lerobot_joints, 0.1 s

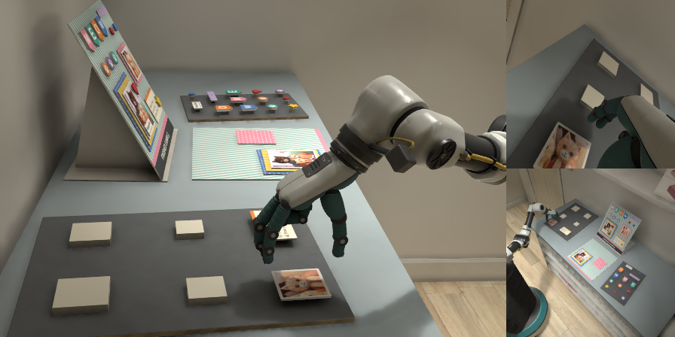R joints 58 -10 58 -26 -79 31, 706 -183 72, 0 -1 -100, 89 -45 0, 84, tips 15 -2 124, 23 96 125, 6 97 125, -10 40 66, -22 39 59. Torso joints 273. Base. Camera 1203 379 506, -54 -74 -39, -82 57 4
{"j1.pos": 58.4, "j2.pos": -10.4, "j3.pos": 57.7, "j4.pos": -26.4, "j5.pos": -79.3, "j6.pos": 30.8, "grip.pos": 87, "thumb_x.pos": 15.4, "thumb_y.pos": -2.2, "thumb_z.pos": 124.2, "index_x.pos": 23.5, "index_y.pos": 96.3, "index_z.pos": 125.4, "middle_x.pos": 6.3, "middle_y.pos": 96.5, "middle_z.pos": 125.4, "ring_x.pos": -9.7, "ring_y.pos": 40.3, "ring_z.pos": 65.8, "little_x.pos": -21.6, "little_y.pos": 39.3, "little_z.pos": 59.3, "t1.pos": 273.2, "forward.pos": 0.0, "left.pos": 0.0, "turn_left.pos": 0.0}

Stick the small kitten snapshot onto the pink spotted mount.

{"j1.pos": 58.9, "j2.pos": -10.8, "j3.pos": 56.6, "j4.pos": -26.1, "j5.pos": -78.3, "j6.pos": 30.7, "grip.pos": 87, "thumb_x.pos": 15.3, "thumb_y.pos": -1.4, "thumb_z.pos": 124.8, "index_x.pos": 23.5, "index_y.pos": 96.2, "index_z.pos": 125.5, "middle_x.pos": 6.4, "middle_y.pos": 96.3, "middle_z.pos": 125.4, "ring_x.pos": -9.7, "ring_y.pos": 40.3, "ring_z.pos": 65.8, "little_x.pos": -20.6, "little_y.pos": 38.7, "little_z.pos": 59.6, "t1.pos": 273.2, "forward.pos": 0.0, "left.pos": 0.0, "turn_left.pos": 0.0}
